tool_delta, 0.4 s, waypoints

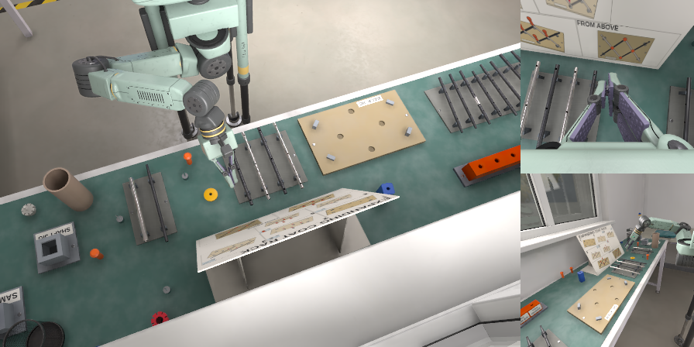R -63 957 418, 26 84 -48, -88 -1 -48, 3. Base. Camera 1094, 2 91 41, 100 -2 0

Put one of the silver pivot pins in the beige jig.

R481351487517499475498 B500500500
